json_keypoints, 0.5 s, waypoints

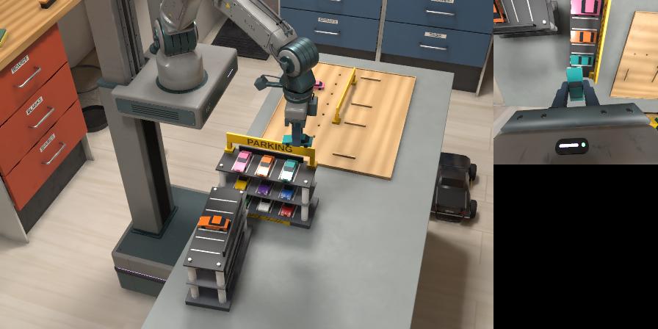R 526 -336 1116, 1 0 -100, -14 99 0, 28. Base. Camera 801 -1412 2041, -26 69 -67, 95 32 -4
{"arm": {"points": [525.2, -336.6, 1235.7, 529.4, -360.0, 1115.6, 522.9, -312.6, 1115.7]}, "base": [0.0, 0.0, 0.000]}

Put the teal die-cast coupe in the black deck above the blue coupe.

{"arm": {"points": [432.0, -520.3, 1210.6, 434.6, -539.3, 1090.6, 430.2, -501.3, 1090.6]}, "base": [0.0, -0.1, 0.000]}
